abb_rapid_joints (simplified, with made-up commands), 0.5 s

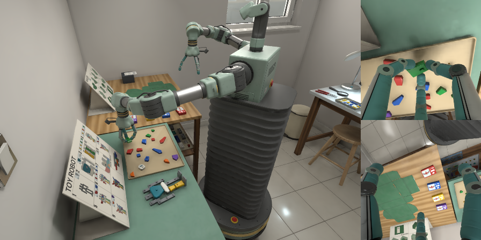R joints 102 29 -82 108 -119 124 128, 442 -102 309, 0 0 -100, 0 100 0, 142, tips 0 -82 147, 71 41 147, -71 41 147. L joints 75 56 -89 73 -122 90 -30, 531 452 50, 0 0 -100, 93 -36 0, 24, tips 0 19 146, 18 -10 147, -18 -9 147. Torso joints 395. Base. Camera -230 1049 748, 47 -70 -54, -83 -55 -1
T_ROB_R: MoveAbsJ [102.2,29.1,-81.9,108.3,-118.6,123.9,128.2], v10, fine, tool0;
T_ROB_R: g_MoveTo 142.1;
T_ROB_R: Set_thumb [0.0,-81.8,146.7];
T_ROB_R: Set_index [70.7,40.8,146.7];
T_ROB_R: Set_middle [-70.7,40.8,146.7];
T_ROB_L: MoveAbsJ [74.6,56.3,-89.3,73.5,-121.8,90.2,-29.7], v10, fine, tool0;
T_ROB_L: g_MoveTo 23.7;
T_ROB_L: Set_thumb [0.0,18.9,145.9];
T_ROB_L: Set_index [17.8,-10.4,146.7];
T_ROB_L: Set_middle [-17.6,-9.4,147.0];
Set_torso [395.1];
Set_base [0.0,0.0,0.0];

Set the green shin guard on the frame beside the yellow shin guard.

T_ROB_R: MoveAbsJ [102.2,29.1,-82.0,108.2,-118.6,123.8,128.1], v10, fine, tool0;
T_ROB_L: MoveAbsJ [71.1,77.0,-85.7,100.4,-123.1,92.0,2.9], v300, fine, tool0;
T_ROB_L: g_MoveTo 9.0;
T_ROB_L: Set_thumb [0.0,16.1,144.6];
T_ROB_L: Set_index [10.3,-7.8,143.7];
T_ROB_L: Set_middle [-10.3,-6.6,143.8];
